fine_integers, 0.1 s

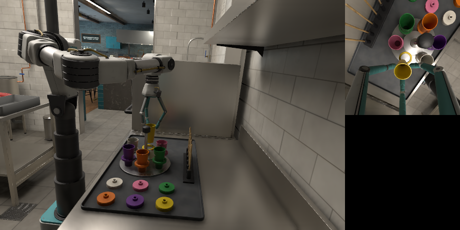R 485 -111 147, 0 0 -100, -100 -2 0, 43, tips 0 -28 199, 25 15 199, -24 14 200. Base. Camera 639 -1026 462, -6 96 -26, 100 8 6
48529,-11085,14697,-22417,21958,-25,4322,0,-2762,19883,2505,1495,19904,-2360,1360,19974,0,0,0

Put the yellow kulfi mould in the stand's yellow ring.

48264,-13159,14157,-22466,21985,22,2848,0,-2311,19780,1954,1082,19823,-1645,986,19736,-4,10,-2
